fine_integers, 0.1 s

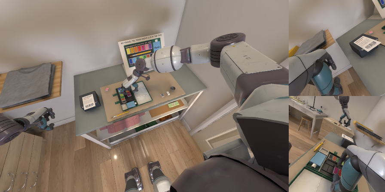R 597 -62 46, -9 4 -100, -4 100 4, 21, tips 24 29 133, 25 87 136, 9 55 92. L 483 441 112, -1 0 -100, -100 -8 1, 17, tips 24 -32 133, 26 -84 135, 8 -54 93. Camera 100 -21 733, 53 -17 -83, -31 -95 0
59651,-6210,4614,616,-30498,-621,2136,2416,2919,13349,2499,8718,13557,891,5472,9228,48295,44113,11159,23029,-21280,-49,1687,2430,-3196,13288,2574,-8405,13490,837,-5442,9293

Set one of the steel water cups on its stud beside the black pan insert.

59046,-10759,5812,345,-30562,-465,2135,2425,2926,13351,2467,8664,13567,893,5475,9243,48240,44074,11180,23035,-21282,-63,1721,2419,-3172,13298,2574,-8418,13494,839,-5440,9281
